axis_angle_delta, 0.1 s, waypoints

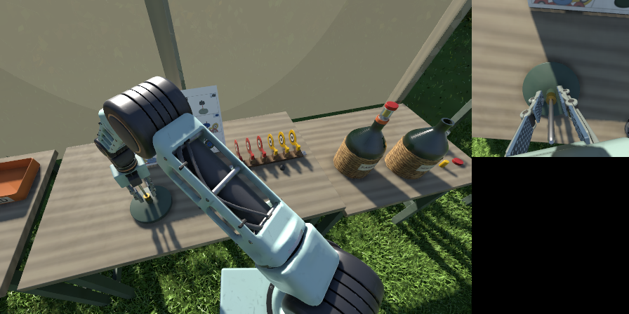R 394 471 69, -1 1 -100, 55 -83 -1, 35. Base. Camera -4 134 772, 63 0 -77, -1 -100 0

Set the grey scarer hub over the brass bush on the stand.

position: 0.0 0.0 5.1; rotation: 0.54 -0.32 -0.78 0.4
base: 0.0 0.0 0.0
